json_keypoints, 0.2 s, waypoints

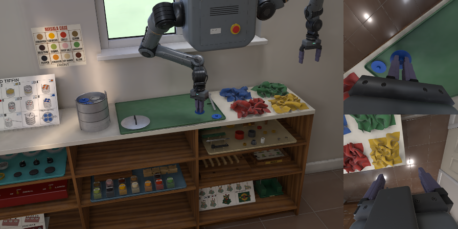R 167 -627 1126, 0 0 -100, 0 -100 0, 94. L 151 46 909, 0 -1 -100, 73 69 -1, 14. Base. Camera -1623 566 1822, 87 -17 -45, -22 -98 -4
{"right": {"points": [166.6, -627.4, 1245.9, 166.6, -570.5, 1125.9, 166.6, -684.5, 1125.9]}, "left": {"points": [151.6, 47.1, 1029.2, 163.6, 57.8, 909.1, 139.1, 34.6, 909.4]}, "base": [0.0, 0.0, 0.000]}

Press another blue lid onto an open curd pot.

{"right": {"points": [166.5, -626.6, 1245.4, 166.5, -569.6, 1125.4, 166.5, -683.6, 1125.4]}, "left": {"points": [155.8, 97.5, 1043.2, 162.7, 103.8, 923.2, 148.2, 90.1, 923.3]}, "base": [-0.1, 0.2, 0.000]}
